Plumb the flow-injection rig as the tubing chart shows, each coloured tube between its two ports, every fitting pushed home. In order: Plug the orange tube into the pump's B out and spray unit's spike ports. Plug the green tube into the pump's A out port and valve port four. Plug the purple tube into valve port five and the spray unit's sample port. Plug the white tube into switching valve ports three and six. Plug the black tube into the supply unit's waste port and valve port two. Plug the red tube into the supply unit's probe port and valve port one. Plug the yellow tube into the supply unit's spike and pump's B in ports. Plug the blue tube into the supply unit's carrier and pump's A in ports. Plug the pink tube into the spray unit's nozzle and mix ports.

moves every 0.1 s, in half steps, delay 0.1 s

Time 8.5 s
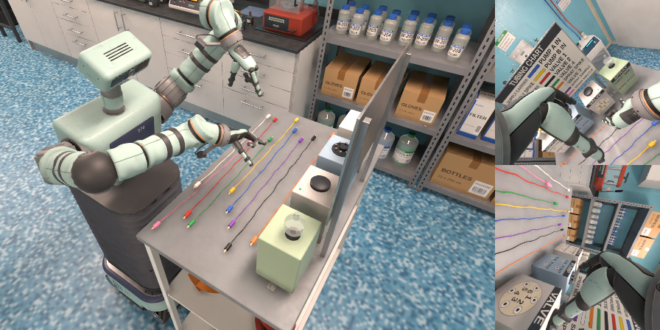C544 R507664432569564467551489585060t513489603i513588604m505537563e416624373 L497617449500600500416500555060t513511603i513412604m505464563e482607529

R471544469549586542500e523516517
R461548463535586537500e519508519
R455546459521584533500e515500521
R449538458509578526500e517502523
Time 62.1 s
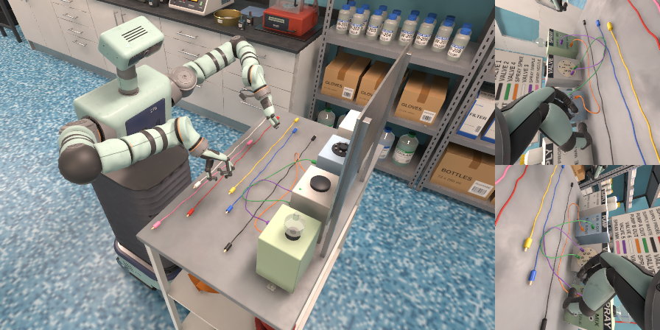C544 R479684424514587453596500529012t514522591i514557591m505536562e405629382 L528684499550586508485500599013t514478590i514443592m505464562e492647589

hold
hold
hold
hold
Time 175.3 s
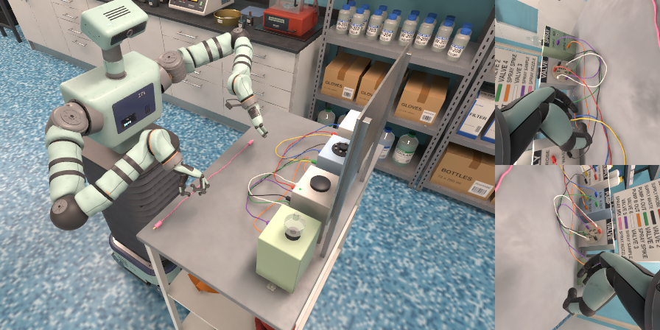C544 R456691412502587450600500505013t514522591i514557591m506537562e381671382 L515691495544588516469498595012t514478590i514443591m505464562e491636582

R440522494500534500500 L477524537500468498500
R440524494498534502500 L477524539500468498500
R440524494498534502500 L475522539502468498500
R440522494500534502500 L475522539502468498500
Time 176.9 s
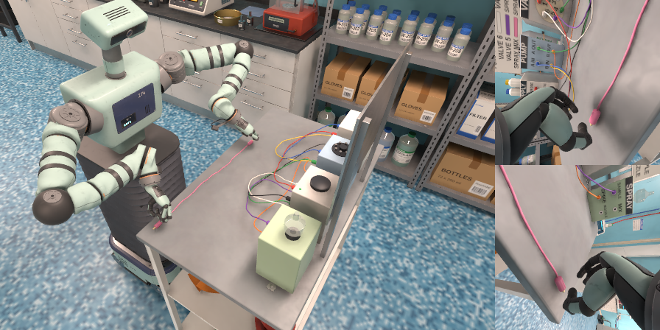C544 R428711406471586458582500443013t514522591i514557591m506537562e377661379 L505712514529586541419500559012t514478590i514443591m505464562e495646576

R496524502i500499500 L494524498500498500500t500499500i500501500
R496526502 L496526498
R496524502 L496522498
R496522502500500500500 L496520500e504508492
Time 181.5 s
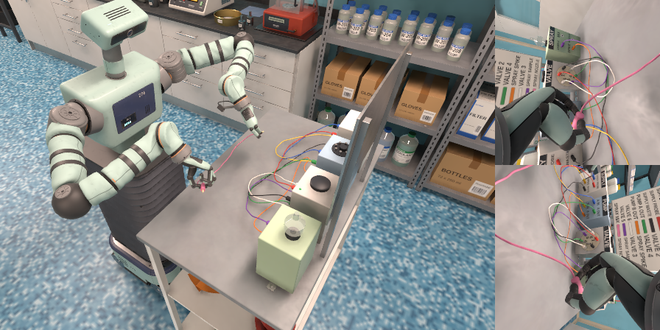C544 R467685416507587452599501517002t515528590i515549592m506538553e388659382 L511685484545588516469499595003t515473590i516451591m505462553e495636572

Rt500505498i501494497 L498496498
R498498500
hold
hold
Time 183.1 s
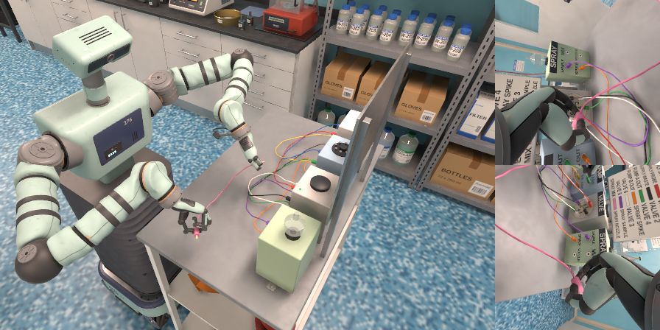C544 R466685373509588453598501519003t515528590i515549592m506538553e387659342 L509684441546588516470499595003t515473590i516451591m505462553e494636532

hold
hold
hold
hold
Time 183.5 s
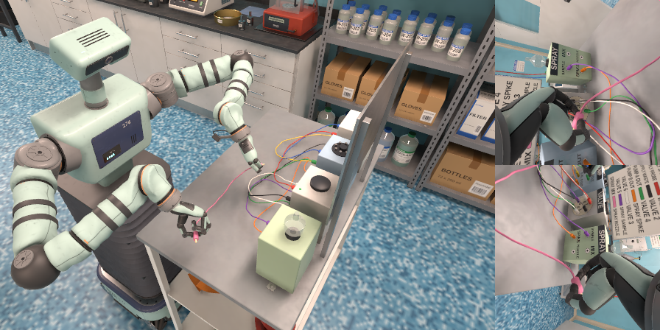C544 R466684372509587452598501519003t515528590i515549592m506538553e387659337 L509684440546588515470499595003t515473590i516451591m505462553e493636528

hold
hold
hold
hold
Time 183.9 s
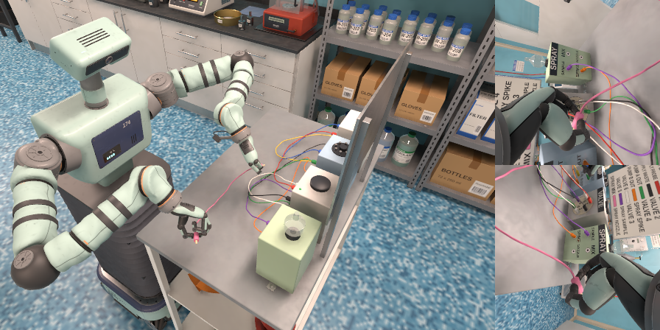C544 R466685371508588452598501519003t515528590i515549592m506538553e387659337 L510684438546588516470499595003t515473590i516451591m505462553e494636527

hold
hold
hold
R498504500 L498504498e504516494
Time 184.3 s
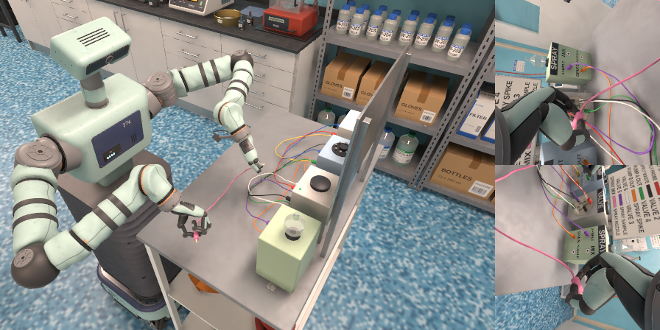C544 R466684371508587452598501519003t515528590i515549592m506538553e387659337 L510684439546588515470499595003t515473590i516451591m505462553e494636527

R500520500e504506494 L498520500e510544496
R500536500e506512488 L500536500e514568496
R500540500e508522486 L502542500500500500500e516576497
R500534500e508520488 L500534500e514568496
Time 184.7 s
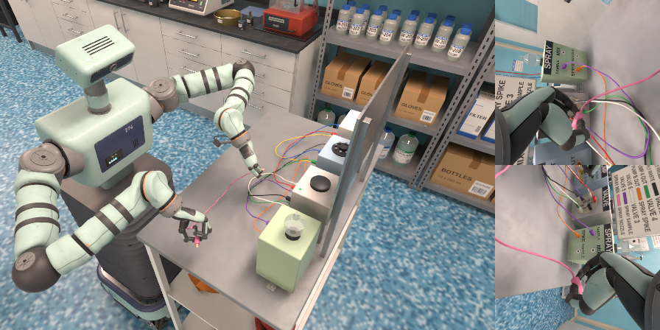C544 R466692371508587452598501519003t515528590i515549592m506538553e388663335 L510692439545588516470499595003t515473590i516451591m505462553e496649527

R496516500e506506490 L496516502e510550498
R492496504e502492496 L492498504e506526498
hold
Rt499505498
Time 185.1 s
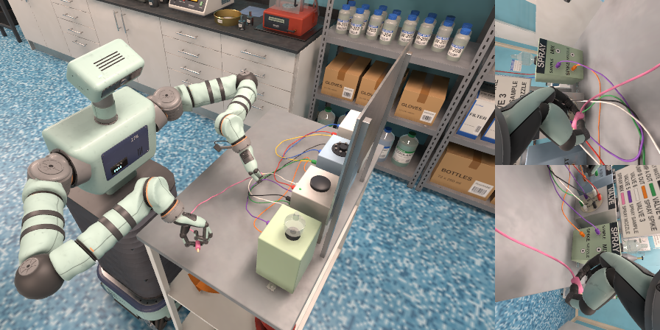C544 R466694371509587452598501519003t515528590i515549592m506538553e389663334 L510694439545588515470499595003t515473590i516451591m505462553e498655527

hold
hold
hold
hold
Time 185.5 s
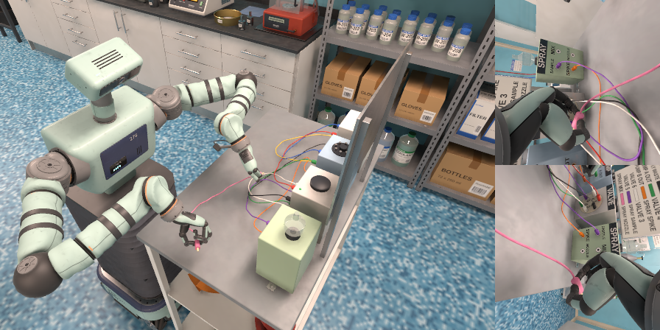C544 R466694371508587452598501519003t514528590i515549592m506538553e388662334 L509694439545588516470499595003t515473590i516451591m505462553e498655527

R504500504500496500500 L504492494500504500500
R512502506500490500500 L510486488500508500500
R520506509500482500500 L517482479498512500500
R528510511502476500500 L521480471498518500500
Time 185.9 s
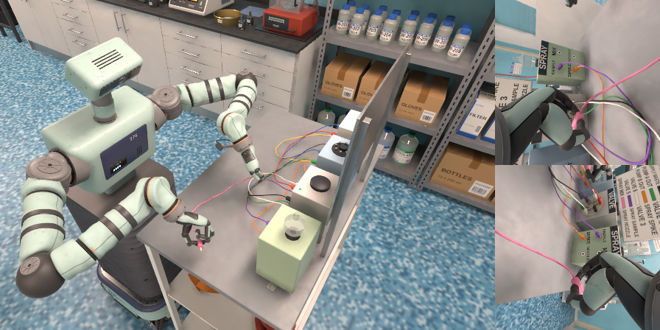C544 R468695372511587453597501524003t514528590i515549592m506538553e389663334 L511693437546588514474499596003t515473590i516451591m505462553e498655526

R534514515502470500500 L517480465500524500500t500496499i501505497
R537514517502466498500i502493496 L507480462500530500500t500495498i501506496
R538514515502466498500t501507498i502492495 L493486468498532500500t500494498i501507496
R537514517500466500500t502508497i502491494 L481494473498532500500t500492497i501508495
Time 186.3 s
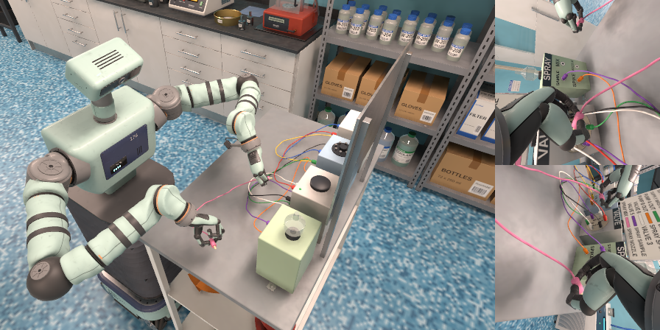C544 R477699376521588458589501546003t513528590i516549592m506538553e391669336 L515689428547588504493499600003t514473590i516451591m505462553e499656523

R537514517500466500500t501509497i501490494 L473498475498532502500t500493498i501507496
R538514515502466498500t502510496i501489493 L471500477500530502500t500497499i501504498
R539514517502466500500t502511495i502488492 L475504477500528500500
R540514515502466500500 L481508477498526500500
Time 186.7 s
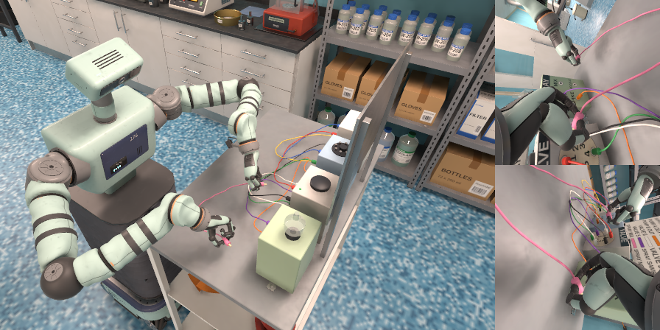C544 R486702380531589465574501568002t514528590i517549592m506538553e395673338 L509689423546588493517499599003t514473590i515451591m505462553e500658521

R540514511502470498500 L497520476498520502500
R542514505500474498500 L515530472500514502500t501495498i501506497
R542516493500482500500 L529528469500510500500
R541514483500490500500 L539522469t501493498i501507497
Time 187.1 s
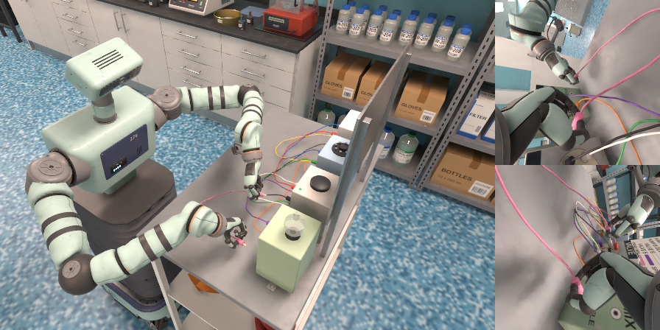C544 R498707381537589474556500583003t515528591i515549591m506538553e404677344 L512696415544589486532500595003t514473590i516452591m505462553e501664515

R533510481 L533514475t501492497i501508496
R525506485500498498500 L523506483t501491497i502509495
R512500492 L510500492t501490496i502510494
Lt501491496i502509494
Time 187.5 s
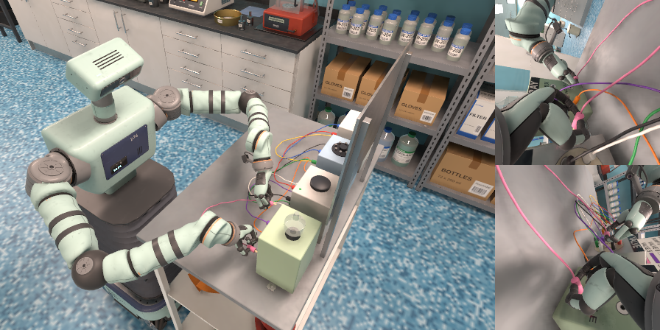C544 R504709378538589476554500584003t515528591i515549591m506538553e407679346 L518698411544589485532500595003t514472590i516452591m505462553e501666511

Rt500509496i502490494 Lt500495498i500506496
Rt500506498i502493496 Lt500496499i500505497
Rt500505498i501494496
hold
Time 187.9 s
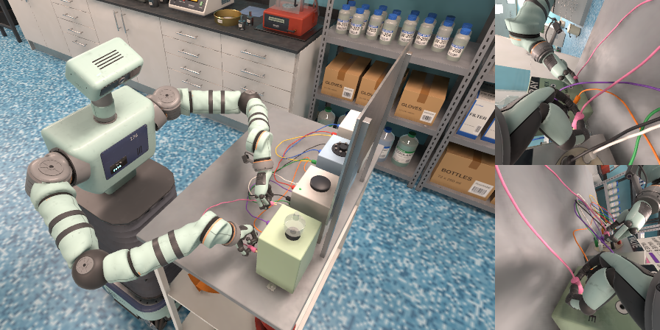C544 R504709378539589475554500584003t514528591i516549592m506538553e407679347 L518698411544589485532500595003t514473591i516452591m505462553e501667511

Lt501495498
L496496500
hold
hold
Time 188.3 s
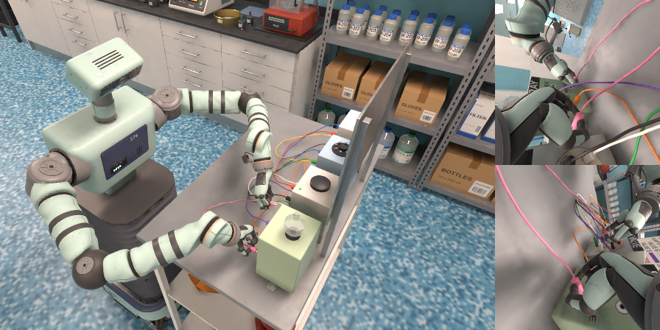C544 R504709378539589475554500584003t514528591i515549591m506538553e407679347 L518698411544589485532500595003t515473591i515452591m505462553e501667511

R500496498502498502500
R504494496502496504500
R504494494502496504500
R504494496504498504500
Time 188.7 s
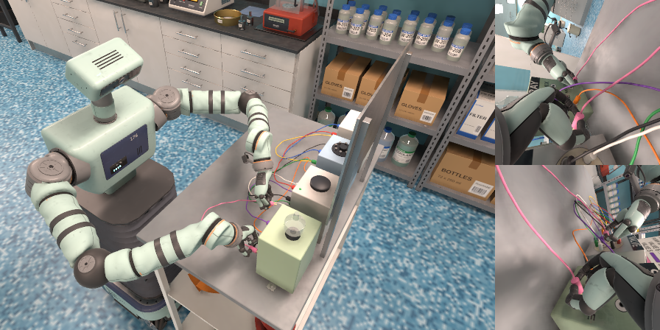C544 R505709377537590477553500585003t514528591i515549591m506538553e408678347 L518698411544589485532500595003t515473591i515452591m505462553e501667511

R504494496
R504496496
R504498496
R504498496
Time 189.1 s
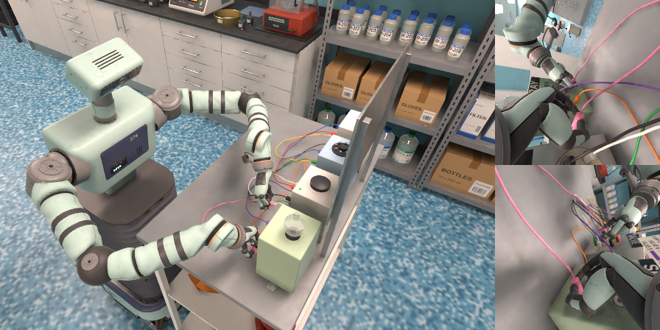C544 R506709376536591479552499585003t514528591i515549591m506538553e410678349 L518698411544589485532500595003t515473591i515452591m505462553e501667511

hold
hold
Rt500507498i502492496
Rt500508497i502491495
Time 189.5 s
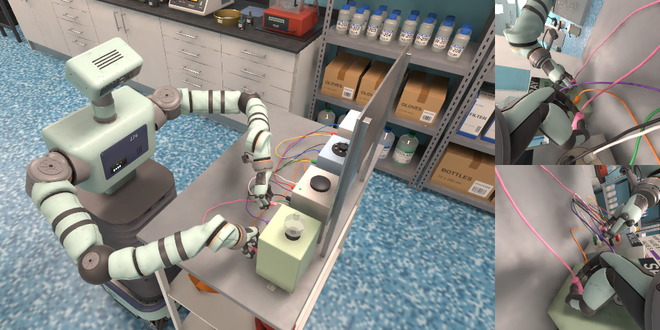C544 R507708376536591479552500585003t515528591i515549591m506538553e410678349 L518698411544589485532500595003t515473591i515452591m505462553e501667511

R498498498500498500500t500511495i502489493
R498498498500490500500t502518490i503484488m500499501
R498498498500482500500t503522487i503481485
R502498498500478500500
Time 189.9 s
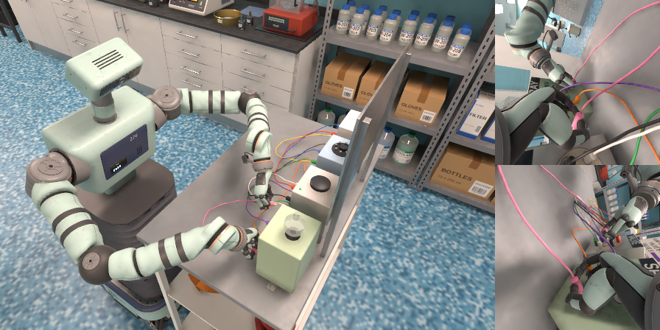C544 R507709375537591480548500588002t515528590i518548591m506538553e410678349 L518698411544589485532500595003t515473591i515452591m505462553e501667511

R504498496500478500500i503481485m500500499
R506496494500482500500
R506496492500488500500
R506496492498490498500
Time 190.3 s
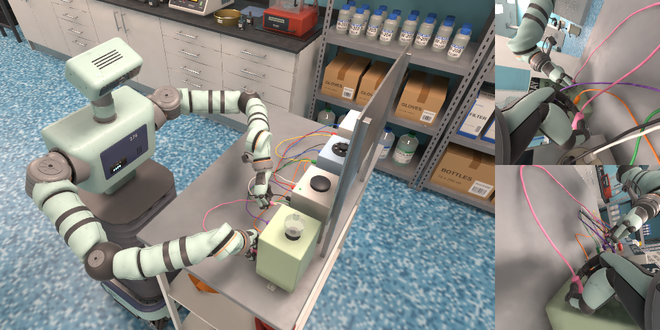C544 R507709375539591486534500594001t516529590i516548591m506537553e413678351 L517698411544589485532500595003t515473591i515452591m505462553e501667511

R508496492
R510496492500506500500
R512496494500514500500t501520487i504481486
R510496494500510500500
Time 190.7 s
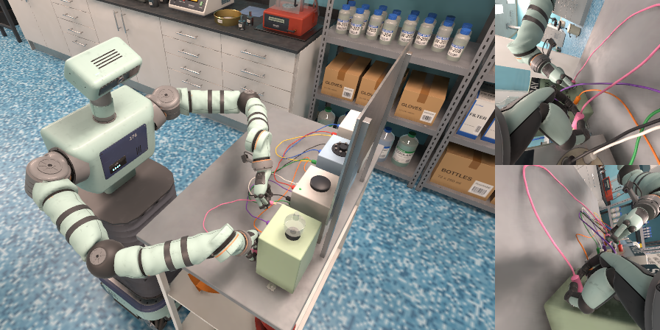C544 R508709374540591485534500594001t517530589i516548591m506537552e414678353 L517698411544589485532500595003t515473591i515452591m505462553e501667511

hold
hold
hold
R500496498
R498498500t499515491i503484490
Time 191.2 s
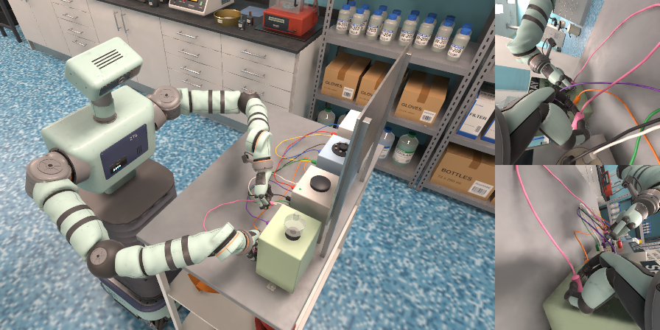C544 R509709374539591484537500593000t518530589i516548591m506537552e414678353 L518698411544589485532500595003t515473591i515452591m505462553e501667511

R498498500t500506497i501494497
Rt500499500i500500501
R498498500t500499500i500501500
Rt500498500i500502500
Ri500502499
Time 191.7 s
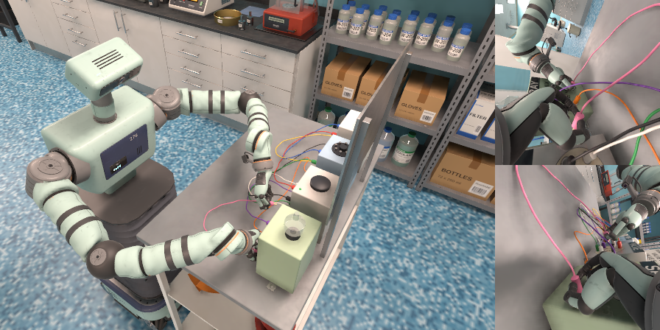C544 R509709374539591484537500593003t518528590i515550592m506537552e414678352 L518698411544589485532500595003t515473591i515452591m505462553e501667511

Rt500496500i500503499
Rt500496500i499503499
Rt500497500m500500501
Rt498499501i499502501m500499505
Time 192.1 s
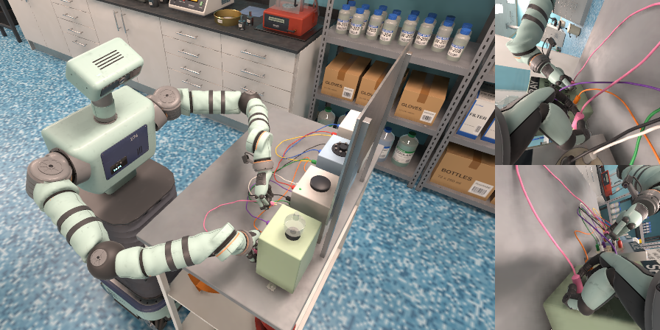C544 R509709374539591484537500593008t518524589i515553590m506537552e414678352 L518698411544589485532500595003t515473591i515452591m505462553e501667511

R496494502t497498501i499503501 L496496500
R490482506m500500505 L490488498
R482470507m500500505 L480478495
R472472495t499499500i500501500m500500505 L468470491500502500500
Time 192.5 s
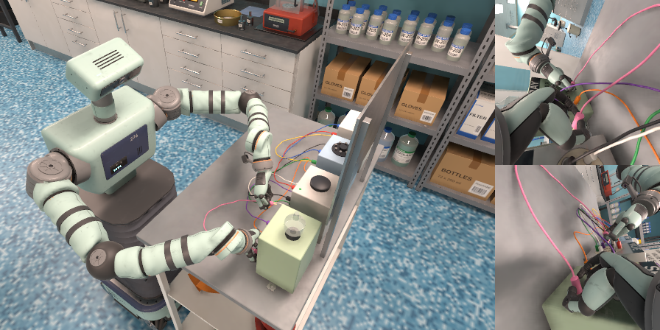C544 R508708375539591484537500593011t515523590i514556591m506536557e413678352 L517697411544589485532500595003t515473591i515452591m505462553e501666511

R463478479500502500500 L463464483
R451488454498506498500 L461470471500506500500
R444498434498508496500 L459480457500512500500
R438502424500508496500 L460490443500514500500
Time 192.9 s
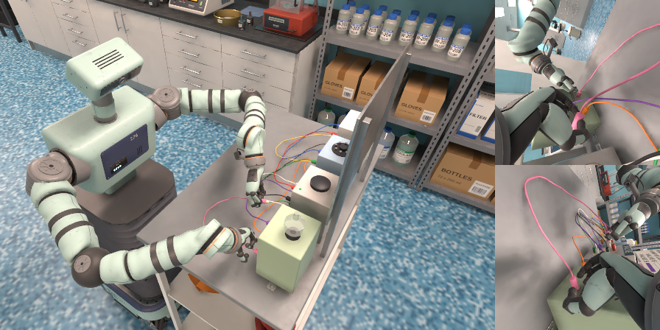C544 R501703370540590483539501592012t515522590i514557591m506536562e406677345 L510691407543589484534500594003t515473591i515452591m505462553e502663507

R435502420500508498500 L460498435500516500500
R433500418498510498500e427498466 L460498433500518500500
R433500418498510496500e427496470 L464498435498518500500t499494497i501506496
R433500418498510496500 L474500443498516500500t500492497i502507496
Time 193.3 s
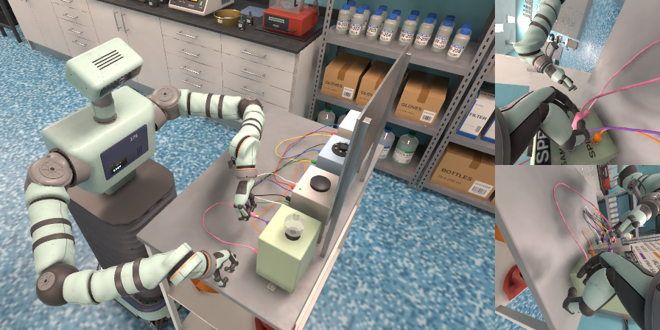C544 R487704352541589479546500589012t515522590i514557591m506536562e389678336 L502691392541589480546500589003t515473591i515452591m505462553e501664493

R435502420498510498500 L488504452500512500500t500491496i502508495
R438502426498508498500 L505506460498508500500t501490496i502510495
R446500434498508498500 L519510469t501490495i501511493
R459500453498506498500 L523508481t501489495
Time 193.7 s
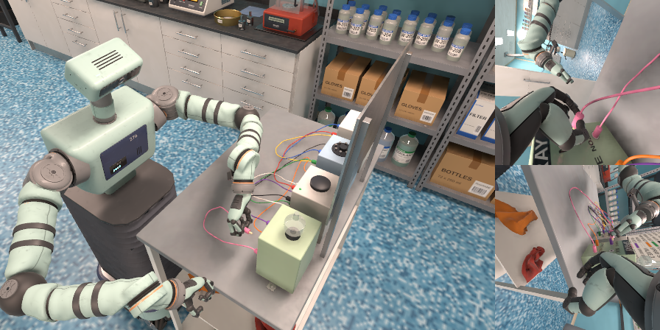C544 R473705334542587475552500586012t515522590i514557591m506536562e373678331 L499692380538589475554500584003t514472590i517452591m505462553e499665481

R473498471 L520504489
R486496488498502500500 L512502496500500498500
hold
Lt504494498i496506496
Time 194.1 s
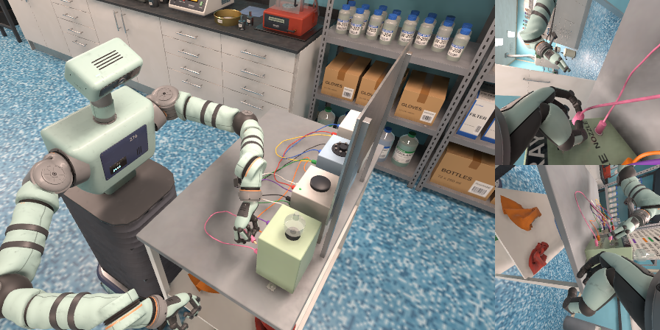C544 R466705325543586473554500584012t515522590i514557591m506536562e367677331 L503694376538589475554500584001t512471589i521453591m505462553e497667477

Lt504497500i495504498
Lt505497499
hold
L500496504i501505497
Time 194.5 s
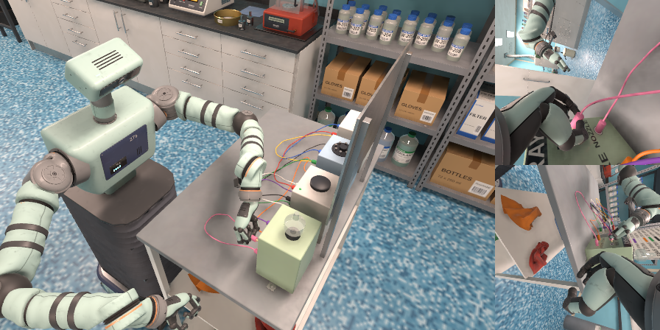C544 R466705325542586472555500584012t515522590i514557591m506536562e366677331 L503694376539589475554500584003t514472591i515452592m505462553e497667477

R500496504 L500494506
hold
hold
hold
